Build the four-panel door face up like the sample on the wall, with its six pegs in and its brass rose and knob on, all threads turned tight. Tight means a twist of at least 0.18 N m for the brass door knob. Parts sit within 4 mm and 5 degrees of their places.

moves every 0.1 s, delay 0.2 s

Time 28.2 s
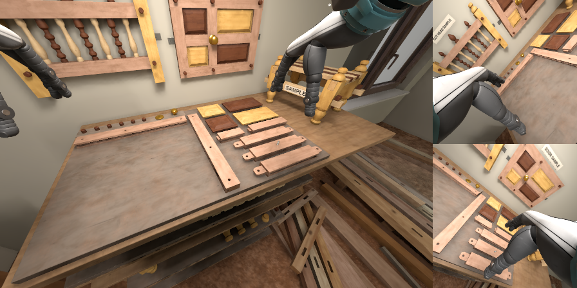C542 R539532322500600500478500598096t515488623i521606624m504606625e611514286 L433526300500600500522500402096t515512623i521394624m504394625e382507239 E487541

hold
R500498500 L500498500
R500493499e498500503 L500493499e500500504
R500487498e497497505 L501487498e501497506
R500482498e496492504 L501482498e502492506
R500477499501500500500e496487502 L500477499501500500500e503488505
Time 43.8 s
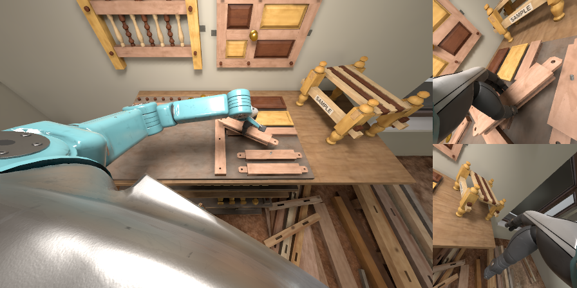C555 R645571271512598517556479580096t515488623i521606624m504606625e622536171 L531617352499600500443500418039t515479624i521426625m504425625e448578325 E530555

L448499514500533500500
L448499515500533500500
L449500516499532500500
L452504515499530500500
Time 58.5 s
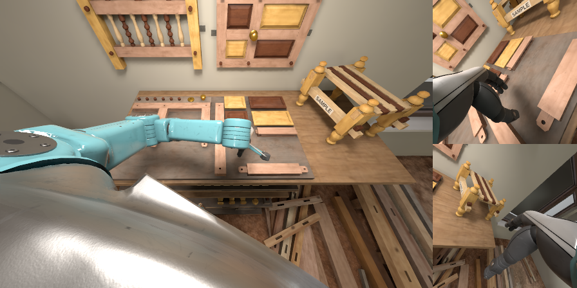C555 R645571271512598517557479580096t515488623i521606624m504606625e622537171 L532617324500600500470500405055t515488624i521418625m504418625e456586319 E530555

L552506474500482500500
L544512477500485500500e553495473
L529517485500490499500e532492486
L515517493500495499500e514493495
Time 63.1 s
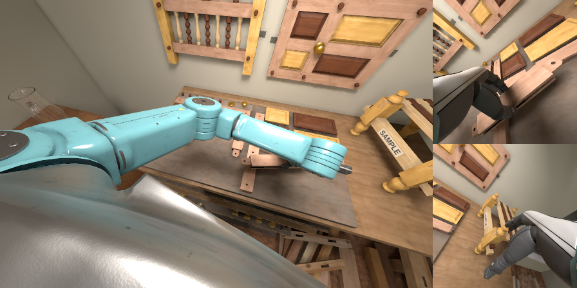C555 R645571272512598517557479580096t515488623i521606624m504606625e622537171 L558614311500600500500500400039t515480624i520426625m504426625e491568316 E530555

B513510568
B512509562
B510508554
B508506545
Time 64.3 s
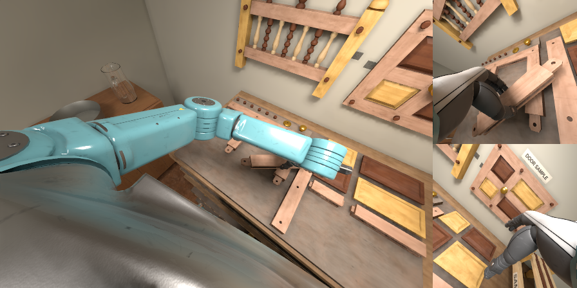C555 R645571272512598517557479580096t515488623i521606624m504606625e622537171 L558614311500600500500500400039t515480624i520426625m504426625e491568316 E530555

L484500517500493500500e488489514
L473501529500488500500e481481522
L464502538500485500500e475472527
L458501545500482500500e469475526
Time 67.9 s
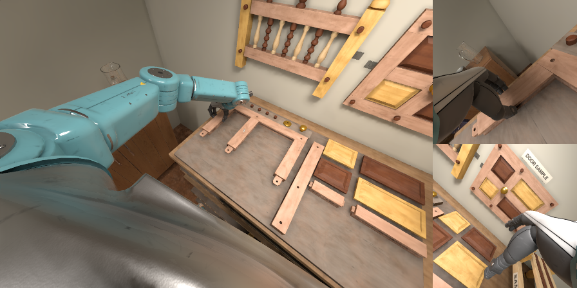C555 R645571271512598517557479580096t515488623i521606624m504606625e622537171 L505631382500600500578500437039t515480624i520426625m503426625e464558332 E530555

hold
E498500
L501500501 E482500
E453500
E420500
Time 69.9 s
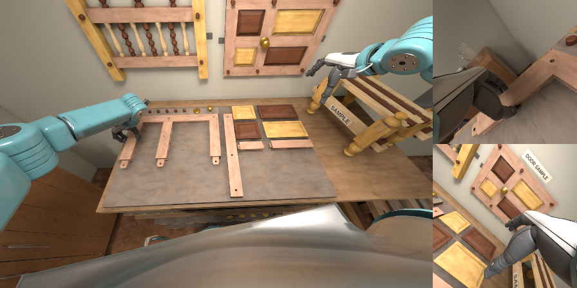C555 R583571356498598521490479597096t515488623i521606624m504606625e632537265 L405631348500600500600500503039t514480624i520426625m503426625e407558284 E489555

Rt501480486i500521486m500517488
Rt500487489i500513489m500511491
Rt501493493i500507492m500510492
Rm500506495
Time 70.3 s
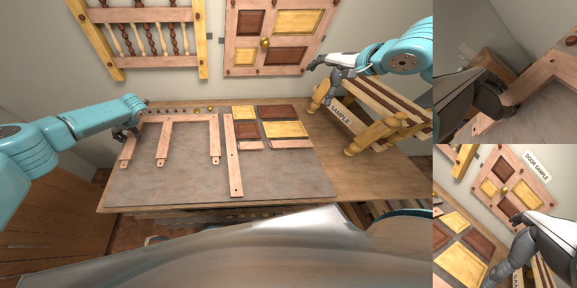C555 R583571356498598521490479597096t515468611i521626612m504623614e632537265 L405631348500600500600500503039t514480624i520426625m503426625e407558284 E489555

Ri500501498
R500503501t500503503i500494505m500495504 Lt503478495i500514497m501507498
R500512504499500500500t499509508i500488510m500489510 L500500501t501495500i500503500m500502500
R500525507498501500500t499512510i500488510m500488510 Lt500501500i500499500m500499500
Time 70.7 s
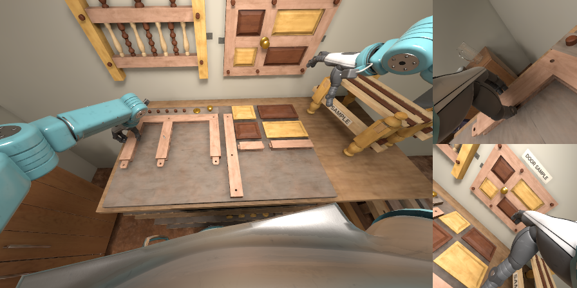C555 R583571356498598521490479597096t516464607i521630607m504630608e632537265 L405631348500600500600500503039t514480624i520426625m503426625e407558284 E489555

R501539511498502500500t500511508m500492506 L500500500t500501500i500499500m500498500
R501550513497502500500t500508504i500495503m500494503 L500497499t500501500i500498500m500498500
R500557514497502499500t501500500i500496501m500498500 L500487499t500502500i500498500m500497500e495490500
R500558514497502499500t500492494i500499500m500499500 L499475499500501500500t500507500i500493500m500494500e490483499
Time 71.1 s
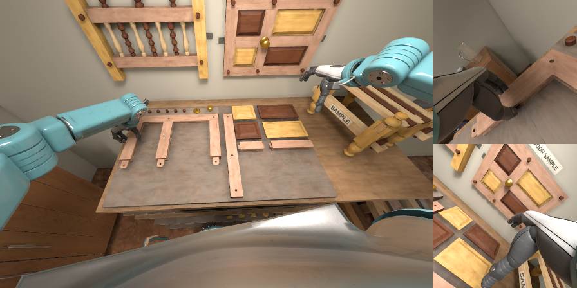C555 R583584359498598518492482598096t515476617i521617617m504618618e631539268 L405631348500600501600500503044t514483625i520424626m503424625e406558284 E489555

R501556513497502500500t500497498i500500501m500499501 L497462497500503501500e483477496
R501554510498502500500t500501501 L495454493500508501500t501504500i501496500m501497500
R500550507t500503502i500499501 L488450485500517502500i501500500
R500544505499501500500t500504502 L481452477500525504500t501499500
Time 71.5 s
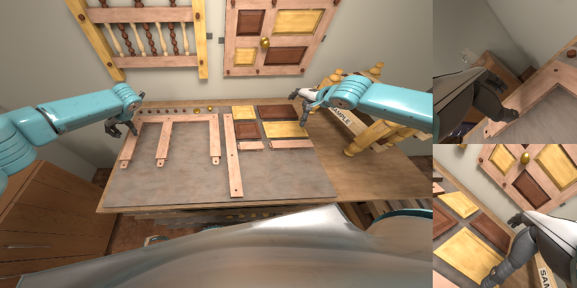C555 R584608365499599513495487599096t515473615i521616618m504616619e627546275 L404619347499600501600501499055t514488625i520418626m503419625e402552283 E489555

R500534502t500501501 L476457472500530505500
R500523501t501502501 L476461471501532505500e455475446
R500511500 L476463470502533505500e461479441
R500503500t500502500 L476464469502533504500
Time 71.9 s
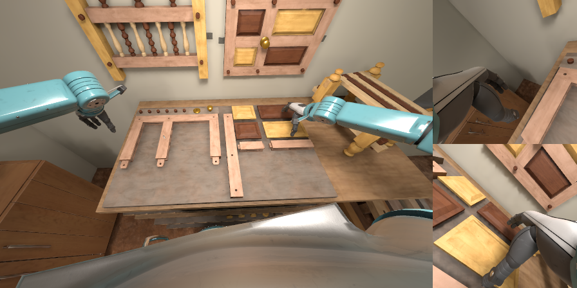C555 R584625367499599512496488599096t515477617i521614619m504615620e624554280 L395599337494600503592507462055t515488625i521419626m504418625e384540269 E489555

Rt499501500 L476465469502533504500
L476465470503533504500
L476466471504531503500
L478470474503527502500
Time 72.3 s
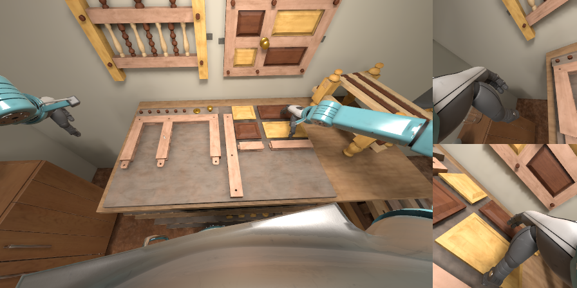C555 R584628367499599512496488599096t516479618i521614619m504615620e623556280 L385584325491599511563515424055t515488625i521419626m504418625e369534241 E489555

L483477481503521501500
L489485489502514501500
L495493495
hold
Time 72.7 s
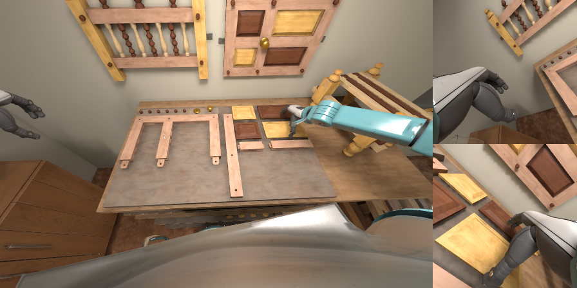C555 R584627367499599512496488599096t515479618i521614619m504615620e623556280 L377572315494598520530521407054t515488625i521419626m504418625e366536213 E489555

L500500500500500500500
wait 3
Ri500497502m500497503
Ri501493504m500489505
Rm500488504
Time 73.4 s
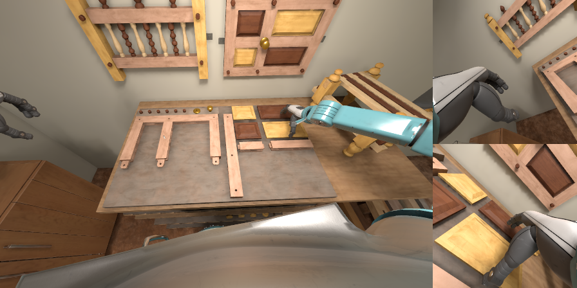C555 R584627367499599512496488599096t515479618i521614619m504615620e623556280 L376571315494598520529521406054t515488625i521419626m504418625e366537212 E489555

Ri500492504m500489503
Ri499492503
hold
Ri500496501
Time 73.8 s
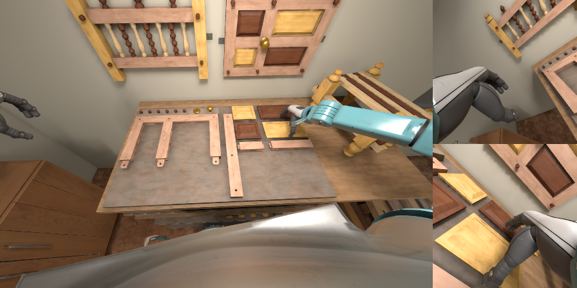C555 R584627367499599512496488599096t515479618i521605624m504602625e623556280 L376571315494598520529521406054t515488625i521419626m504418625e366537212 E489555

hold
hold
R502508500
R503516499
R502519499
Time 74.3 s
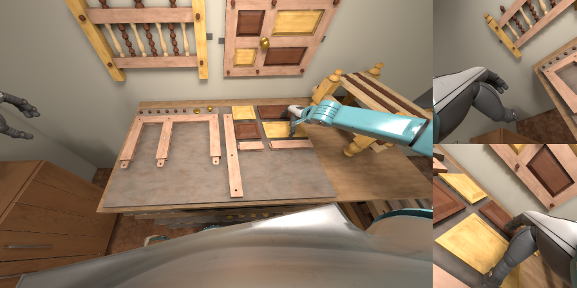C555 R584628367499599512496488599096t515479618i521601625m504601625e623556280 L376571315494598520529521406054t515488625i521419626m504418625e366537212 E489555

R501517500
R500511500
hold
hold
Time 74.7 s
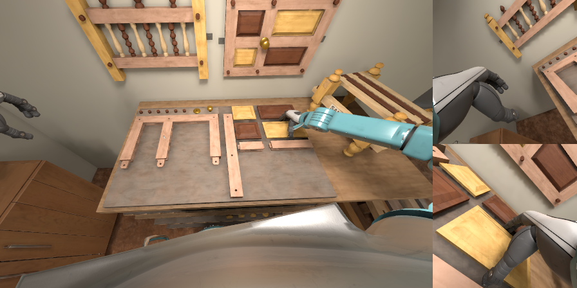C555 R584635367499599512496488599096t515479618i521601625m504601625e622559281 L376571315494598520529521406054t515488625i521419626m504418625e366537212 E489555

hold
Ri500494501m500486500
Ri501483503m500483500
Ri501483502m500485500
Ri500483501m499486500
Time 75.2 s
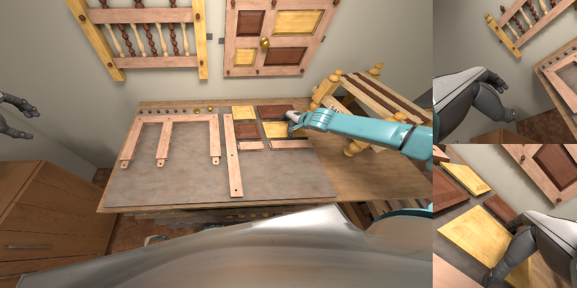C555 R584635367499599512496488599096t514479618i521598626m504595626e621559281 L376571315494598520529521406054t515488625i521419626m504418625e366537212 E489555

Ri500483500m499486499
Ri500483500m499485499
Ri500483500m500485498
Ri500483500m500485498
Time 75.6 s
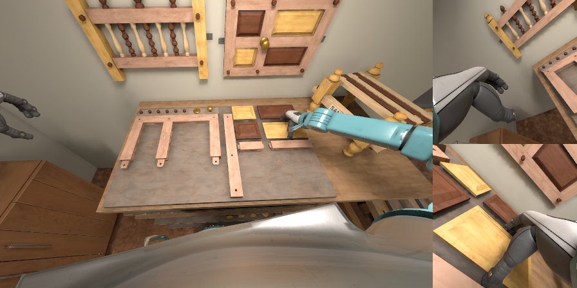C555 R584635367499599512496488599096t516477617i522588627m503588626e621559281 L376571315494598520529521406054t515488625i521419626m504418625e366537212 E489555

hold
Rt497503501m500486498
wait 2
R501492500
R500481499
R497465499 L500500500
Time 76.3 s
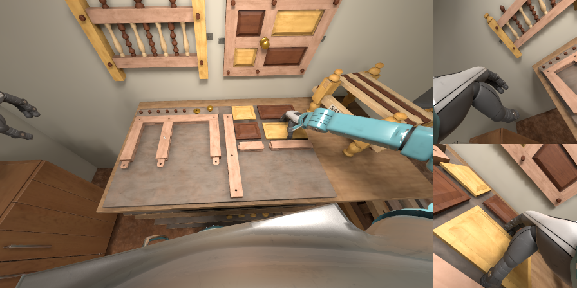C555 R584635367499599512496488599096t517476617i522587628m503586626e621559281 L376571315494598520529521406054t515488625i521419626m504418625e366537212 E489555

R490456496
R475459489
R460469481e500492504
R451482477
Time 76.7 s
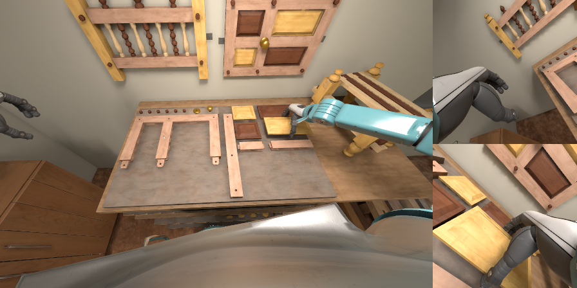C555 R583623366499599512496488599096t517475617i522586628m503586626e624554279 L376571315494598520529521406054t515488625i521419626m504418625e366537212 E489555

R447492475
R445498474
R445499474
R445500474
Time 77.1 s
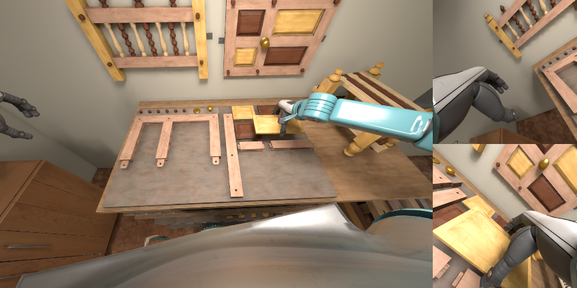C555 R560614355499599512496488599096t517475617i522586628m503586626e620556285 L376571315494598520529521406054t515488625i521419626m504418625e366536212 E489555

R445500475e468522526
R445499475e463521527
R445499474e458522525
R445500474e453523523
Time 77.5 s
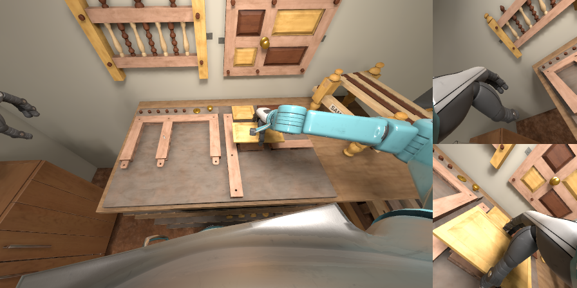C555 R540614346499599512496488599096t517475617i522586628m503586626e611563292 L376571315494598520529521406054t515488625i521419626m504418625e366536212 E489555

R445500474e448522520
R446500474e445520517
R446499474e442517513
R445499474e440515508
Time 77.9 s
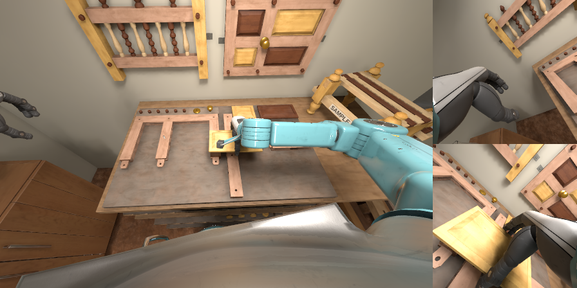C555 R516614335499599512496488599096t517475617i522586628m503586626e591573302 L376571315494598520529521406054t515488625i521419626m504418625e366537212 E489555

R445500475e440512503
R446504474499499500500e441511498
R448509475e446510493
R457519479e457511488
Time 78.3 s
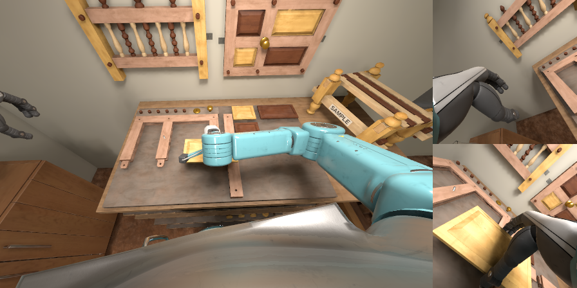C555 R493614324500599512496488599096t517475617i522586628m503586626e566580306 L376571315494598520529521406054t515488625i521419626m504418625e366537212 E489555

R469527485e471512487
R483528491e486510489
R493522496e496507493
R498511500 L500500500
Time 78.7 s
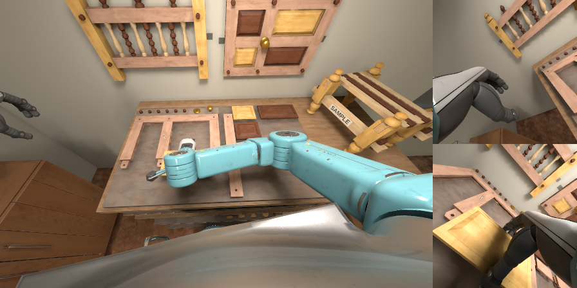C555 R475621315500599512496488599096t517475617i522586628m503586626e547584302 L377571315494598520529521406054t515488625i521419626m504418625e366537212 E489555

R500504500
hold
hold
R500506501500499501500
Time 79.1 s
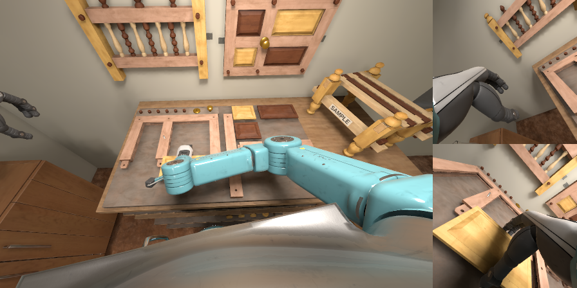C555 R473628314500599512495488599096t517475617i522586628m503586626e546586300 L376571315494598520529521406054t515488625i521419626m504418625e366537212 E489555

R500513501500497501500
R500516501
R500515501
R501509500
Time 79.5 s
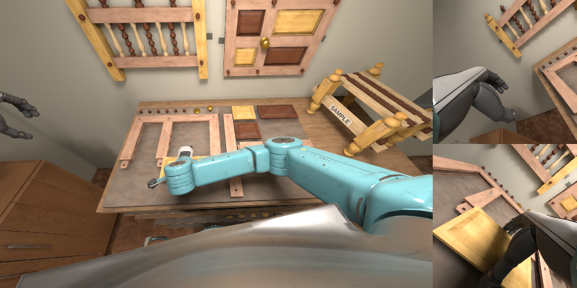C555 R473630314498599512494488599096t517475617i522586628m503586626e547587299 L376571315494598520529521406054t515488625i521419626m504418625e366537212 E489555

hold
R500500500
hold
Rt498503501i500488500m500490499
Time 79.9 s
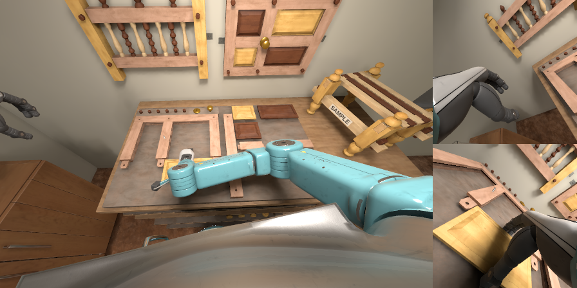C555 R473635315498599512493488599096t517475617i522586628m503586626e548588298 L376571315494598520529521406054t515488625i521419626m504418625e366537212 E489555

R500500499t499501500i500496500m500497499
Rt500499500i500501500m500501500
R500500499t500498499m500501500
R500500498501500500500t500498498i500501501m500501500
R500496498506501500500t500498498m500502500
R499492498511502500500t499496497i500508499m500507500
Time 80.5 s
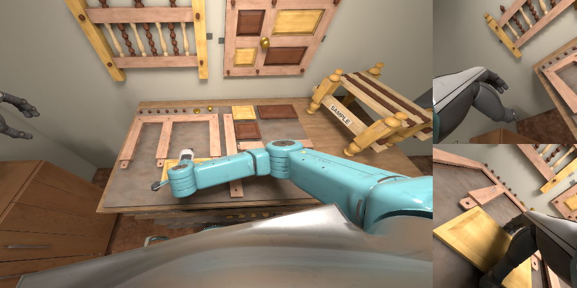C555 R473635314498599512493488599096t517474616i522589628m503588626e547588298 L376571315494598520529521406054t515488625i521419626m504418625e366537212 E489555

R498491501512502501500t498492492i499520493m501518499
R498492505511502501500t498492491i499524490m501520496
R499495510i499521489m501524490e497494504
R500498516t499499498i499510494m501515492
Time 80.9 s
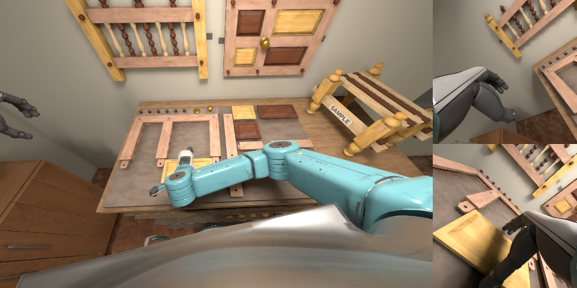C555 R472632314498597524495476597096t517468612i522597627m503596627e545589297 L376571315494598520529521406054t515488625i521419626m504418625e366537212 E489555

R499500524t500501501i500509494m500511493
R499500532t500503503
R498501538
R498501542501500500500t500504504e501489510
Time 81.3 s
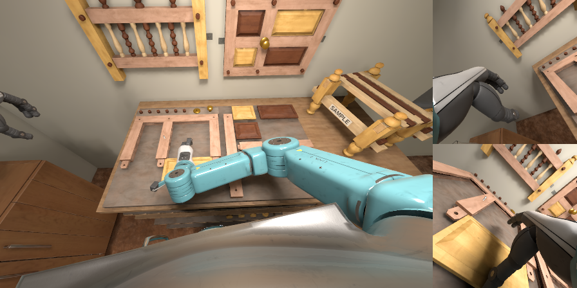C555 R472631321498596529496471596096t515463605i521617617m504619617e545587299 L376571315494598520529521407054t515488625i521419626m504418625e366537212 E489555

R498500543e499487510
R498500543t499504503e498489508
R498500543e496490507
R498500543e494490506
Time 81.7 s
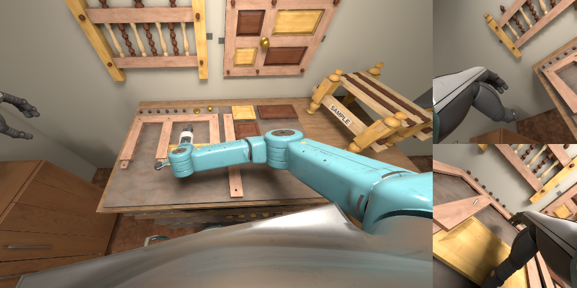C555 R471631338499596529496471596096t516465608i521621615m504621616e546582303 L376571315494598520529521406054t515488625i521419626m504418625e366537212 E489555

R498500542t500502501e492490504
R498500541e489491503
R498500536e488492502
R498500529t501501501
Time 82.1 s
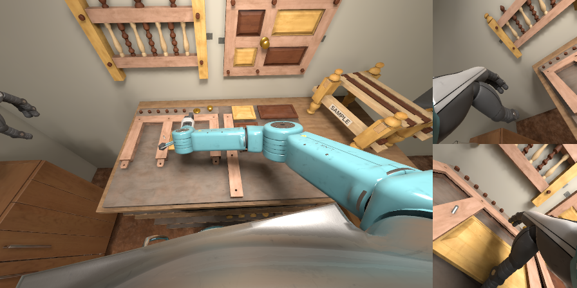C555 R470631357499596529496471596096t515467609i521621615m504621616e543577306 L376571315494598520529521407054t515488625i521419626m504418625e366537212 E489555

R499500521t501500500
R499500513
R500500506t500499500
R500500502
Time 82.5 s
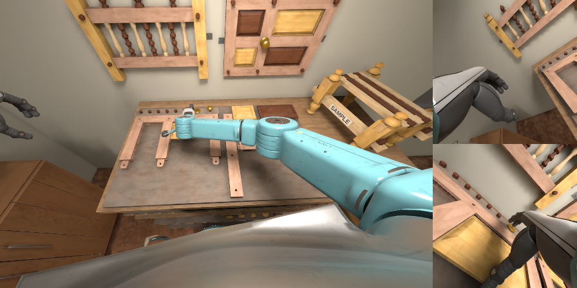C555 R469630369499596529496471596096t515467609i521621615m504621616e538574306 L376571315494598520529521406054t515488625i521419626m504418625e366537212 E489555

hold
hold
Rt500500499
hold
Rt500503503i500497502m500497502
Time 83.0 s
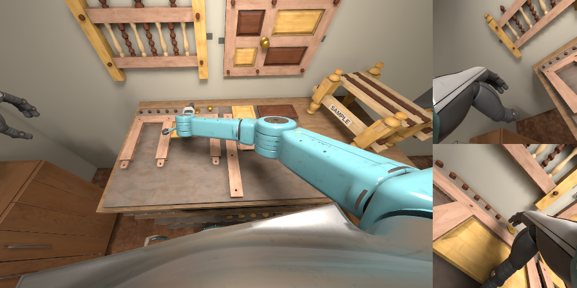C555 R469630371498596530496470595096t515466608i521621615m504621616e537574306 L376571315494598520529521406054t515488625i521419626m504418625e366537212 E489555

R500500498t500510508i500492506m500492506
R500497496t500512509i500488508m500488508
R501488498t500501502i500487508m500488508
R504477500t500494495i500486506m500487505
R515467497499500500500i500487503m500487502
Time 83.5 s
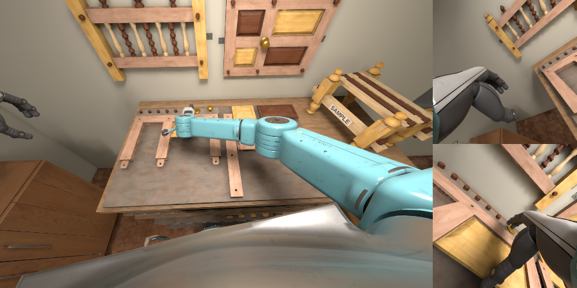C555 R469630370498596529496470595096t515473615i521612621m504613622e538574306 L376571315494598520529521406054t515488625i521419626m504418625e366537212 E489555

R529464493497500500500i500490501m500488500e539486516
R546473490496500499500i500491500m500489500e553488513
R558485487496500499500i500489500m500488500e561494506
R564494485495500500500i500487500m500488500e566497499
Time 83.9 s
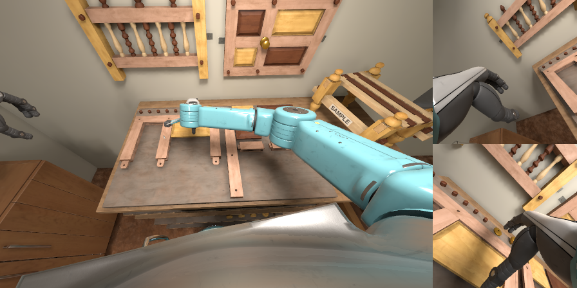C555 R478616368498596528496472596096t515466609i521596625m504597625e548570311 L376571315494598520529521406054t515488625i521419626m504418625e366537212 E489555

R566499484494500500500i500488500m500488500e565496493
R566501484494500499500t500505504i500499500m501500500e564494487
R566500484495501499500t500515509i500495500m500498499e562491482
R566501484495501500500t500505504i500497500m500497500e561488477
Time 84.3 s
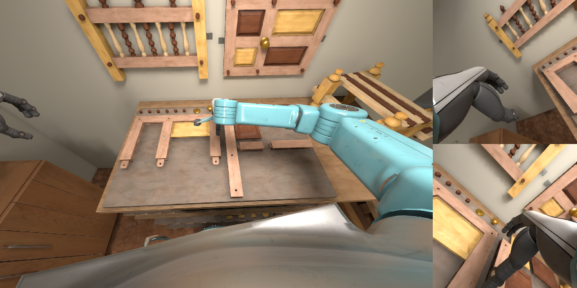C555 R505614361498598521496479598096t515466609i521582625m504583625e575568311 L376571315494598520529521406054t515488625i521419626m504418625e366537212 E489555

R566501485494500500500t500506505e559484472
R566500485494500499500t500504503e555481467
R566500485495500499500e551478463
R565500484495500499500t500504502m500499500e547475460
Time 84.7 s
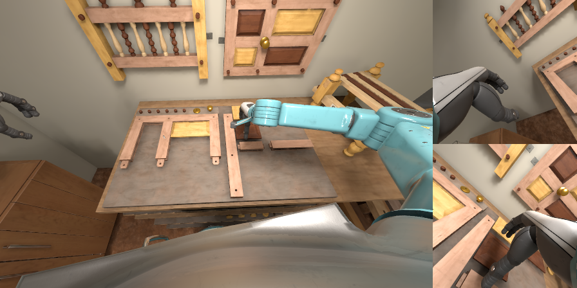C555 R533614354499599514496486599090t515475616i521580625m504580625e601563301 L376571315494598520529521406054t515488625i521419626m504418625e366537212 E489555

R565501484494501500500e541472458
R564502485494501500500
R561504486495500500500t500501501
R555512487496500500500t500501501
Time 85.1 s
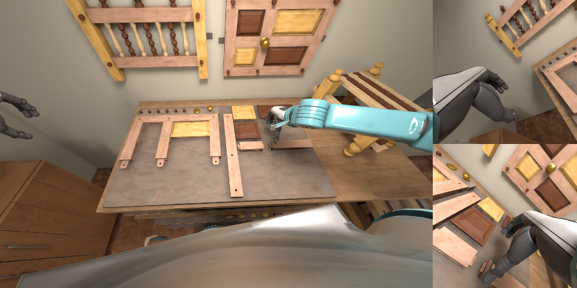C555 R561614347499600507497493600085t515480619i521579625m504579625e621553284 L376571315494598520529521406054t515488625i521419626m504418625e366537212 E489555

R546520490497500499500t500503502
R530524494498500499500t500507503
R515523497t500511504
R505514499499501500500t500514503
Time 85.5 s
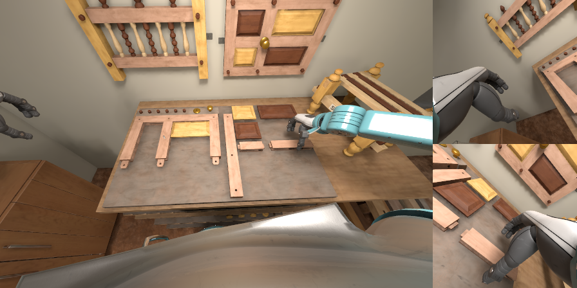C555 R582620342500600501496499600082t515482620i521580625m504579625e630544269 L376571315494598520529521406054t515488625i521419626m504418625e366537212 E489555

hold
R500500500500500500500t500508501
Rt500509500
Rt500513500
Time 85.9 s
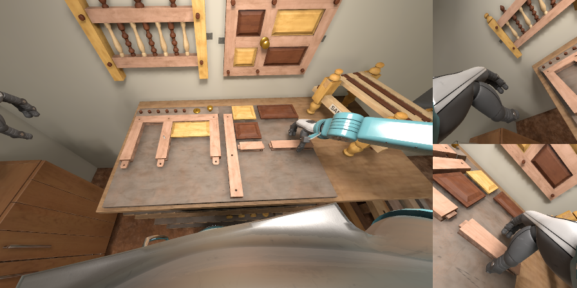C555 R585625342500600500497500600068t515496624i521579625m504579625e630545269 L376571315494598520529521406054t515488625i521419626m504418625e366537212 E489555

Rt500512500
Rt500504500i500497500m500499500
Rt501514500i500490499m500495499
Rt500503500i500501500m500501500
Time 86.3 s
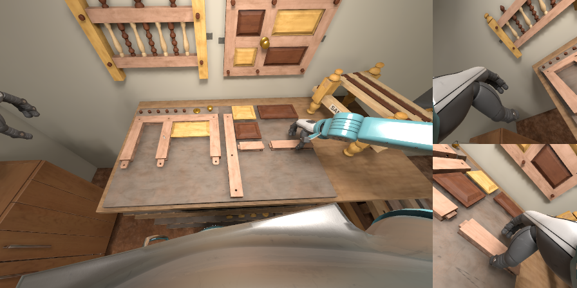C555 R585625342500600500497500600055t515509624i521579625m504579625e630544268 L376571315494598520529521406054t515488625i521419626m504418625e366537212 E489555

Rt500503500m500502500
R500502500t499499500
R500509500i500502500m500501500
R500515499
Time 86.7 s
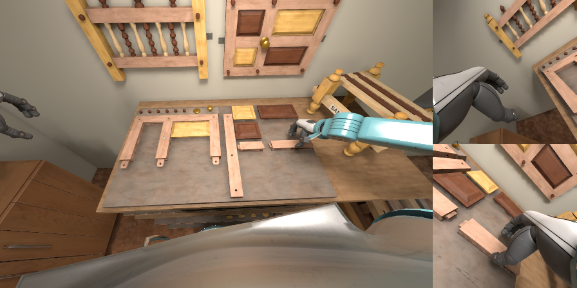C555 R585625342500600500497500600050t515514624i521579625m504579625e630545268 L376571315494598520529521406054t515488625i521419626m504418625e366537212 E489555

R500517499
R500515500
R499508500500500499500
hold
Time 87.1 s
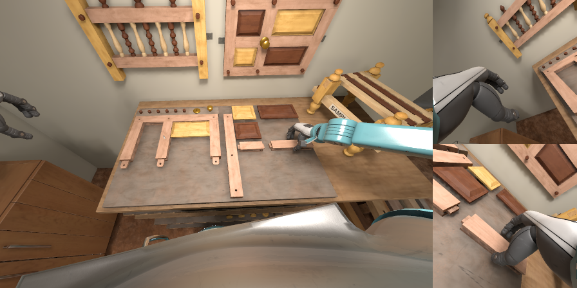C555 R585631341500600500497500600051t515514624i521579625m504580625e630547270 L376571315494598520529521406054t515488625i521419626m504418625e366537212 E489555

hold
R500500500
Rt500504500i500496500m500496500
Rt500510500i500490500m500491500
Rt500512500i500488500m500488500
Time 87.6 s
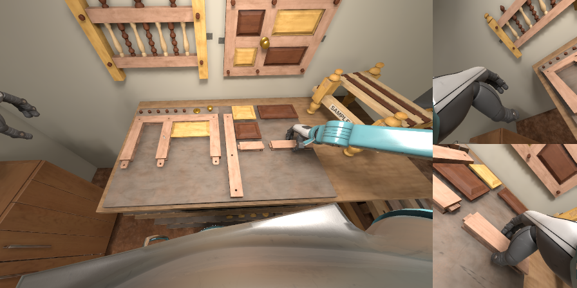C555 R584632341500600500497500600050t515514625i521579625m504580625e629548271 L376571315494598520529521406054t515488625i521419626m504418625e366537212 E489555

Rt500511500i500489500m500489500
Rt501507498i500496499m500499499
Rt502521494i499490496m500497497
Rt503532489i499483494m500494496
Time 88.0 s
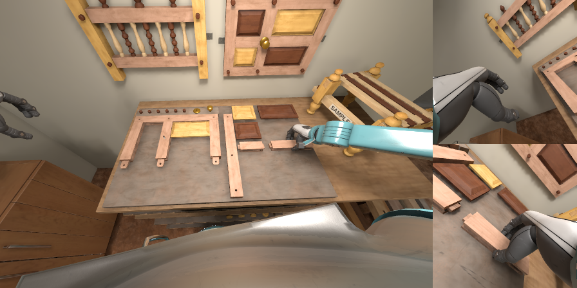C555 R584632341500600500497500600036t515520625i521571626m504571626e629548271 L376571315494598520529521406054t515488625i521419626m504418625e366537212 E489555

Ri499481494m500491497
R500496500t503531490i499478494m501488497
R500487500t503530490
R497476500
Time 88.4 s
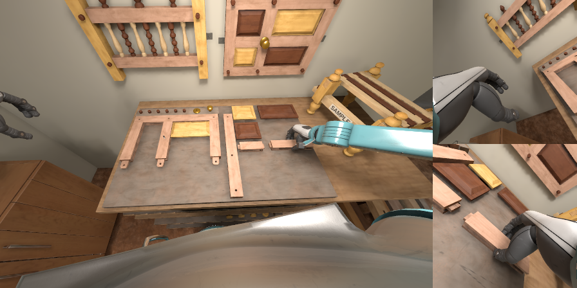C555 R584632341500600500497500600034t515523624i521572625m504573625e629548271 L376571315494598520529521406054t515488625i521419626m504418625e366537212 E489555

R486467497
R472467494
R455479491
R442492489
